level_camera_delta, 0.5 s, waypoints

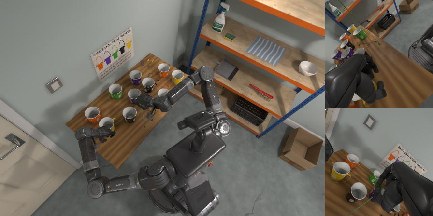R -78 996 612, -26 95 17, -80 -31 52, 0, tips 18 36 106, 19 54 109, 7 45 62, -10 43 56, -22 42 51. L -282 1181 460, 4 100 -4, -78 0 -63, 12, tips 17 -28 107, 18 -66 107, 6 -43 74, -10 -40 66, -21 -38 59. Base. Camera 2143, 6 85 52, 100 -7 0

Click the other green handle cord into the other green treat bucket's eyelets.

R434513384t502513494i503485489m500500500r500499501l500500500 L500500500500500500501t500500500i500500500m500500500r500500499l500500500 B500500500
